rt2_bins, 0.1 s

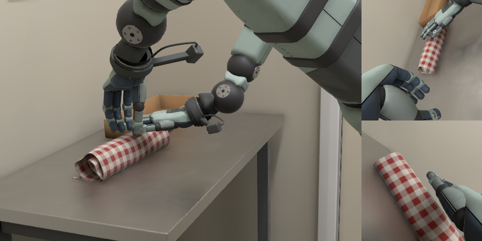R 583 -123 30, 43 17 -89, 84 29 46, 25, tips 47 87 63, 22 120 82, 4 129 86, -15 122 82. L 490 111 150, 0 -1 -100, -79 61 -1, 26, tips 12 -19 104, 18 -58 105, 4 -58 105, -11 -59 102. Base. Camera 59 849 372, 41 -88 -24, -91 -41 -4

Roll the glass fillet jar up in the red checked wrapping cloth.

0 127 128 125 128 128 128 177 128 128 128 128 128 128 128 128 128 128 128 128 128 128 128 128 128 128 172 128 128 128 128 128 128 128 128 128 128 128 128 128 128 128
